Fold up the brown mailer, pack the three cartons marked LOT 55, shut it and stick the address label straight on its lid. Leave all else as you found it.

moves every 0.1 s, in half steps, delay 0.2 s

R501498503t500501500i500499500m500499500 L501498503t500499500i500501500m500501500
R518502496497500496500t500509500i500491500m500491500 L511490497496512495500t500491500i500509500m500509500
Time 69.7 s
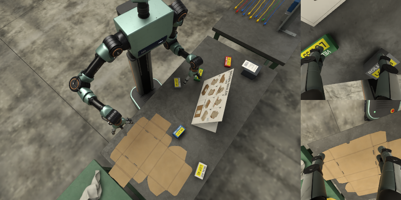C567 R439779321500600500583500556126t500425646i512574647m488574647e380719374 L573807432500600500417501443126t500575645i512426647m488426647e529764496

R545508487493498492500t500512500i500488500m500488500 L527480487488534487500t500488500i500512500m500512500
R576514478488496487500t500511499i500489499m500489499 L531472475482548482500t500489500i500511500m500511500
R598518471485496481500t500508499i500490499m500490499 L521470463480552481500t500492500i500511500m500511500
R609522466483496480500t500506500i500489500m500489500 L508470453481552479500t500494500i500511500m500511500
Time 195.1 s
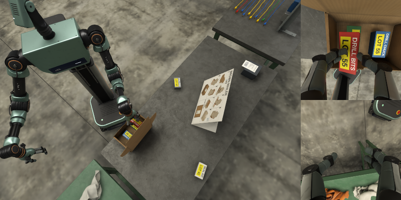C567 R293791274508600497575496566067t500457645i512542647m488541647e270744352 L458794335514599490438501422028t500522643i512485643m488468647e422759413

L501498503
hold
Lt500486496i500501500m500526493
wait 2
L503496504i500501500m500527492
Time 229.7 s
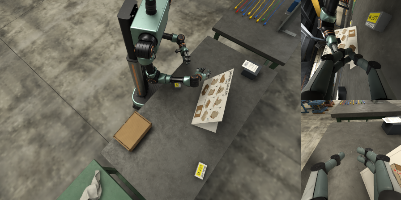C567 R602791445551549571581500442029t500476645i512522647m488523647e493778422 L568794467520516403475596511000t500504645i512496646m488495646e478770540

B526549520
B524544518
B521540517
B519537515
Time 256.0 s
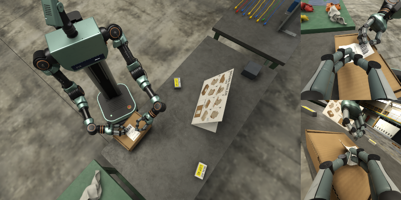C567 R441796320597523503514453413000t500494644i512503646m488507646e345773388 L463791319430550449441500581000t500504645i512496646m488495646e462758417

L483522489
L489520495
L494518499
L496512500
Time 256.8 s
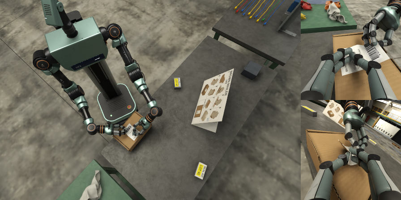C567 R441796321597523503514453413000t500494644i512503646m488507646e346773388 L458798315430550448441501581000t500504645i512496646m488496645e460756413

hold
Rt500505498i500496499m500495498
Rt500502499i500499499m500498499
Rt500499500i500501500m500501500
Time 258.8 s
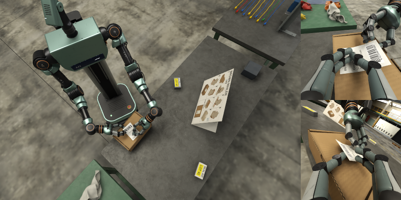C567 R437795320597524503515453413020t500481645i512518646m488517646e342774388 L458798315430549449441501581000t500505645i512496646m488497645e460756413

R459476488514498512500
R469478477527496523500
R486484470538496531500
R500494469543496535500
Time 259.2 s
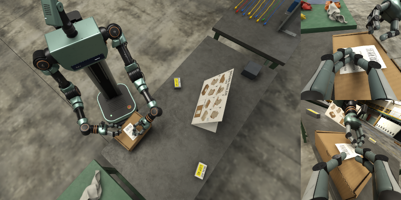C567 R429791319596529506518460410020t500481645i512518646m488517646e337774385 L458798315430550448441501581000t500505645i512496646m488497645e460756413

R509512473539496533500
R513526480535496529500
R509530491520498517500 Lm500499500
R504526497 Lt500499499
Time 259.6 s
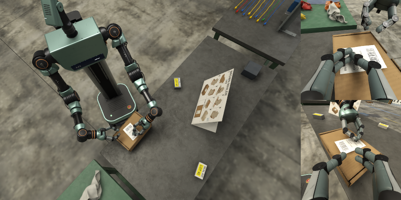C567 R429793313586547520527493404020t500481645i512518646m488518646e344767371 L458798315430550449441501581000t500505645i512496646m488497645e460756413

R499526502
R499522502 Lm500499501
R499514502 L500508504
Rm500501501
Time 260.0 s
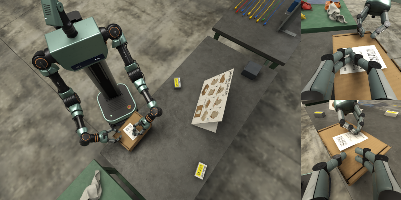C567 R430798312584549524527500404020t500481645i512518646m488517646e345766369 L458798315430550449441501581000t500505645i512496646m488496645e460756414

hold
Ri500500501m500502502
Lt500498499
L500510504502496501500
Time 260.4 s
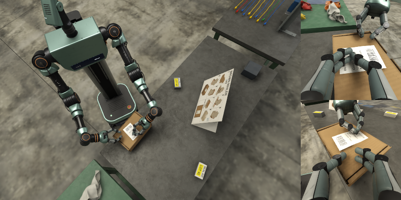C567 R430798312584549523527499404020t500481645i512518646m488517645e345765369 L458798315430550449441501581000t500505645i512496646m488496645e460756413

Rm500503502 L501510507502492501500
L503510508503490499500
Rm500504502 L503510508503490499500
L504510509502490501500
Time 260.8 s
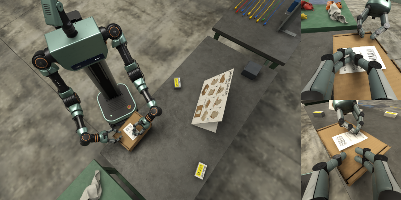C567 R430798312584549523527499404020t500481645i512518647m488516646e345766369 L458798315431549447439501579000t500505644i512496646m488496645e460757415

Rm500504502 L504508509502490501500m500501500
L504508509
Rm500505502 Lt500497500
hold
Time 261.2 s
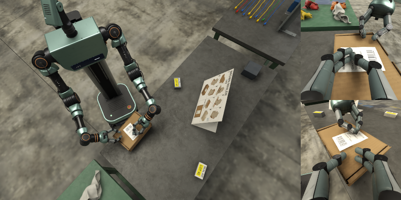C567 R430798312584549523527499404020t500481645i512518647m488516646e345766369 L458798316435549441433501574000t500505644i512496646m488496646e458762419

hold
Rm500506503 L502510501t500498499
L499510497t500499499
L497510496
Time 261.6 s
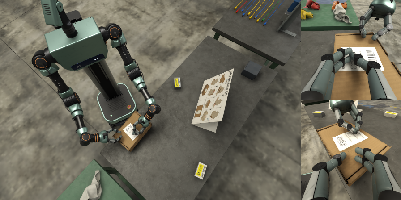C567 R430798312584549523527499404020t500481645i512518647m488517646e345766369 L458798316436549441433501574000t500504645i512495646m488496646e458761419

R499514502m500506502 L498508495503500499500t500498499m500501500
L498508495m500500501
Rm500507502 L498508495
L498508495
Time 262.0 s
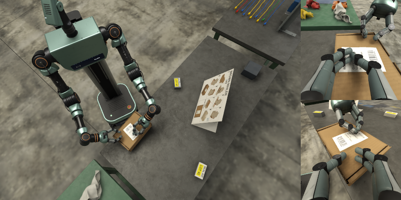C567 R430798312584549523527499404020t500481645i512518647m488517646e345765369 L458798315436550442433500574000t500505645i512496646m488498644e458760418

L498508495t500498499
Rm500507503 Lm500498502
hold
Rm500508503
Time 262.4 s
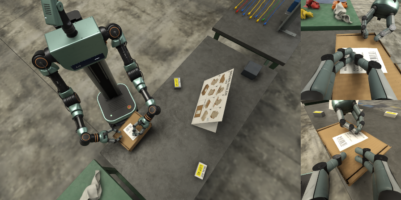C567 R430798312584549523527499404020t500481645i512518647m488517646e345765369 L458798314436550442433500574000t500506645i512496646m488499644e458760417

Lm500497501
Lt500498499
L500508496
L501508494
L501508494
Rm500509503 L501508494m500496502
L500508491t500499499
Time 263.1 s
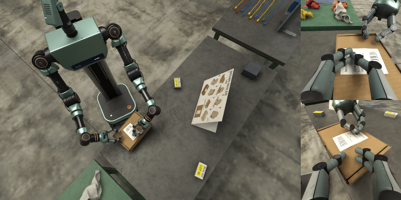C567 R430798312584549523527499404020t500481645i512518647m488517646e345765369 L458798313436550442433500574000t500506645i512496646m488499644e458759416

L500508491
Li500502500
hold
hold
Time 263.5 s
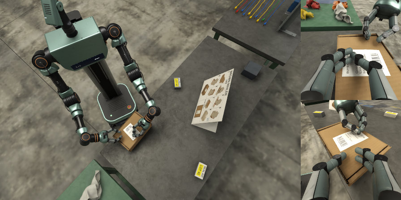C567 R430798312584549523527499404020t500481645i512518647m488518647e345765369 L458798311436550442433500574000t500506645i512496646m488499644e458758414

L487508520500512500500
L473508540500522500500
L460510552503518499500
L451510556
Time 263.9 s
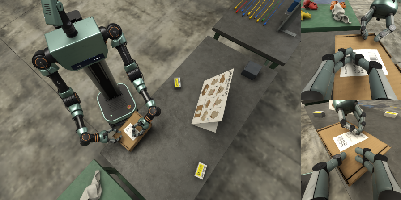C567 R430798312584549523527499404020t500481645i512518647m488517646e345765369 L457798314433549445437501578000t500506645i512497646m488495646e458758415

Rm500510503 L446512558m500503499
L447514551
L453512521m500504499
L468510488t500498499
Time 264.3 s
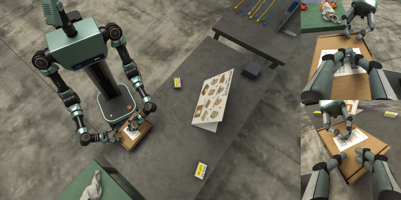C567 R430798312584549523527499404020t500481645i512518647m488518647e345766369 L447798325430550448441501581000t500506645i512497646m488493646e452766424

L507508456
L543504439502500501500
L560504439
L560504443
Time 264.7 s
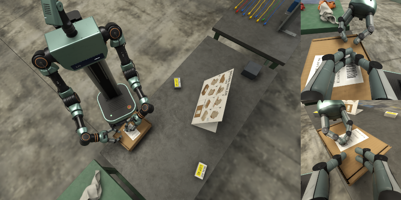C567 R430798312584549523528499404021t500481645i512518647m488518647e345765369 L445798319430550449441500581000t500507645i512497646m488499644e452764419

L553504462
L548504493
L542506519
L536506534
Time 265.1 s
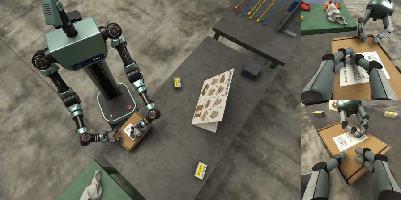C567 R430798312584549523528499404020t500481645i512518647m488518646e345765369 L456798311429549449441500581000t500507645i512497646m488498644e461752409

L520508544
L484510553
L455510562m500501500
L435512570
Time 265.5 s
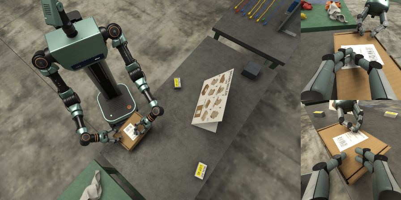C567 R430798312584549523527499404020t500481645i512518647m488517646e345766369 L459798319430550448441501581000t500506645i512497646m488496646e461758417

R499512502 L434510567
R499496502 L455496544m500502500
R499482502 L482482518
R500480500 L496480503
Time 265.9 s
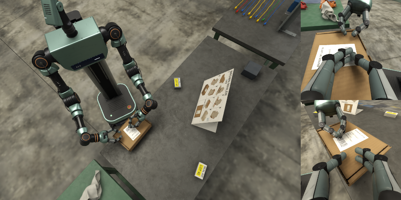C567 R429798312584550523527499404022t500481645i512518647m488521648e345766369 L448798331431550448441501580000t500506644i512497646m488496646e451770431

R499488502m500496499
Rm500493498
Rm500493498
hold
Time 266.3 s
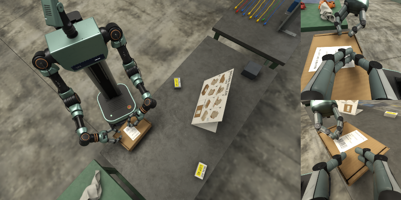C567 R430796312583550524527500404023t500481645i512518647m488522648e345766369 L447796331430550449441500581000t500506645i512497646m488496646e451770431

Rm500498499
L500500500
hold
hold
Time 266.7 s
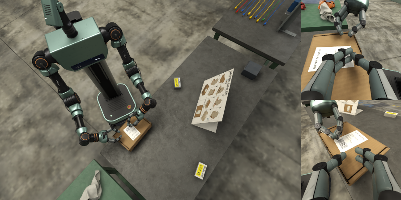C567 R430796312583550524527500404021t500481645i512518647m488519647e345766369 L447796331430550449441500581000t500506645i512497646m488496646e451770431

R493476496t500496501i500505500m500504500 L507476513t500498500i500500499
R486452488t500487501i500513500m500513500 L516452526t500509502i500490502m500490502
R471436474t500480500i500521500m500520500 L532444552t500527503i500472503m500475503
R454434458t500475500i500525500m500525500 L545446575t500538501i500459501m500461501
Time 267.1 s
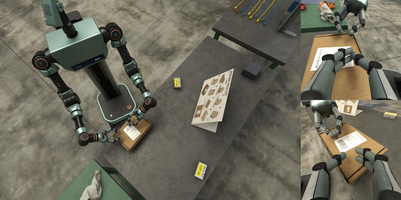C567 R428791310583550524527500404030t500476646i512523647m488523647e344765368 L449791333430550449441500581000t500507645i512495646m488495646e453770433

R444438447 L557450590t500533499m500470500
R442450446 L560456594t500520498i500480498m500478498
R445462449i500504499 L562464594i500491498
R456474459 L557470590
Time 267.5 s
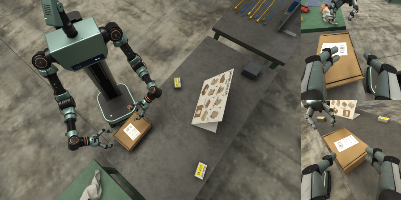C567 R418778300583550524527500404077t500452646i512546647m488546647e337760359 L461780351431551449441500581072t500546646i512456648m488458648e466769450

R475486478 L549476576
L539484560
L522490536t500499500
hold
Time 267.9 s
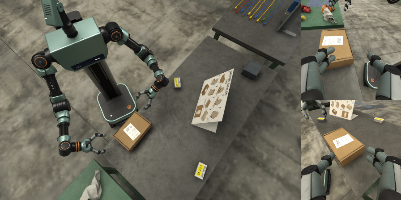C567 R412775294583550524527500404079t500451646i512547646m488547647e334757354 L471775367430550449441500581080t500549646i512452647m488453647e481761469

hold
hold
hold
hold
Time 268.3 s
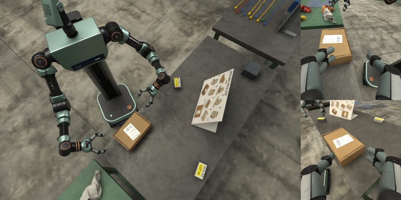C567 R412775294583550524527500404079t500451646i512547646m488547647e334757354 L472775368430550449441500581079t500548646i512452647m488452647e482760470

hold
hold
hold
hold
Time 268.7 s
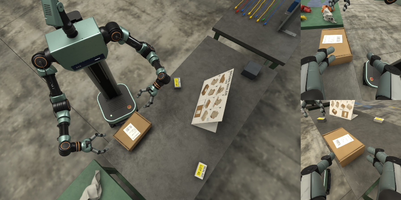C567 R412775294583550524527500404079t500451646i512547646m488547647e334757354 L472775368430550449441500581079t500548646i512452647m488452647e482760470

hold
hold
hold
hold
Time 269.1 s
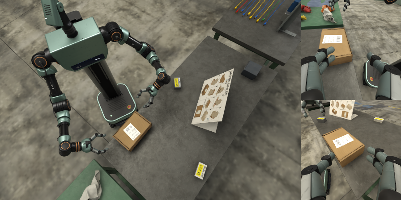C567 R412775294583550524527500404079t500451646i512547646m488547647e334757354 L472775368430550449441500581079t500548646i512452647m488452647e482760470

hold
hold
hold
hold
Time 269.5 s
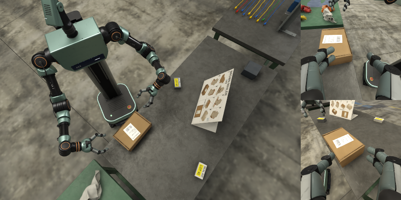C567 R412775294583550524527500404079t500451646i512547646m488547647e334757354 L472775368430550449441500581079t500548646i512452647m488452647e482760470

done
